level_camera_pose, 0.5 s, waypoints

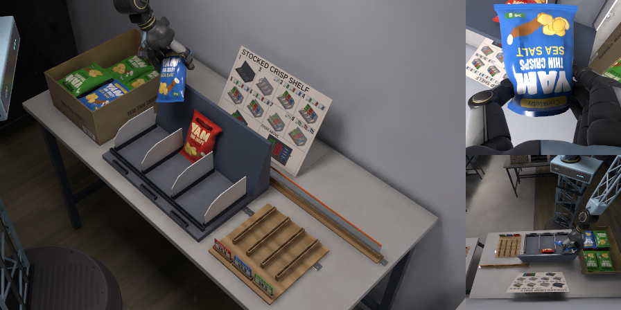R -181 1196 1585, 45 89 5, -76 35 55, 76, tips 0 -52 176, 30 47 178, 0 48 178, -30 46 178. Base. Camera 1472, 0 72 70, 100 0 0
R455799646545589505424535555076t500500500i500500500m500500500r500500500 B500500500

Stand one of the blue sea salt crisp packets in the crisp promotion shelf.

R471797617551583522434521572074t500502500i500498500m500499500
